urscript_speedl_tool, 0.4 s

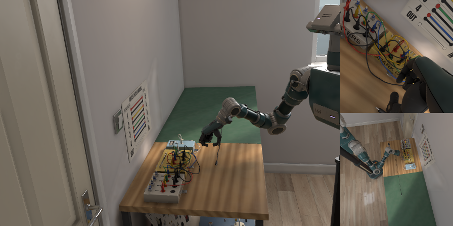R 138 733 1478, 0 100 -1, -99 0 11, 10, tips 18 29 106, 18 64 108, 7 43 74, -10 40 66, -22 39 60. Base. Camera 851, -3 34 94, 100 8 0

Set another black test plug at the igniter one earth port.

speedl(in_tool([-0.127, -0.069, 0.079, -0.04, 0.61, 0.26]), a=5)
rq_move(229)
set_thumb([0.000, 0.000, 0.000])
set_index([0.000, 0.000, 0.000])
set_middle([0.000, 0.000, 0.000])
set_ring([0.000, 0.000, 0.000])
set_little([0.000, 0.000, 0.000])
set_base([0.000, 0.000, 0.000])
